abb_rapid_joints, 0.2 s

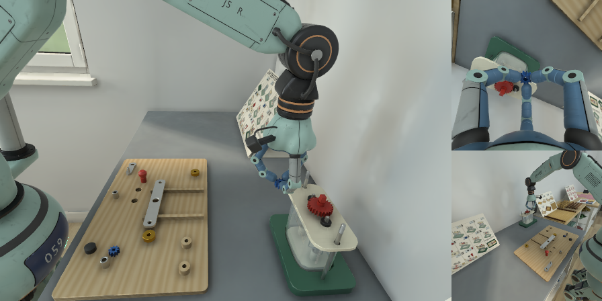R joints 3 37 72 1 66 -95, 598 -28 197, 0 1 -100, -3 100 1, 17, tips 0 -19 132, 14 7 132, -13 7 132. Torso joints 313. Base. Camera 442 -410 492, 9 86 -49, 100 -8 4
MoveAbsJ [2.9,37.0,72.4,0.7,65.7,-94.9], vmax, fine, tool0;
g_MoveTo 17.2;
Set_thumb [0.0,-19.2,131.9];
Set_index [13.6,7.3,132.1];
Set_middle [-13.2,7.4,132.1];
Set_torso [313.3];
Set_base [0.0,0.0,0.0];

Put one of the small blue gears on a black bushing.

MoveAbsJ [4.8,44.8,56.3,0.4,73.4,-106.7], vmax, fine, tool0;
g_MoveTo 2.3;
Set_thumb [0.0,-13.0,128.6];
Set_index [3.5,1.6,125.1];
Set_middle [-3.4,2.4,125.1];
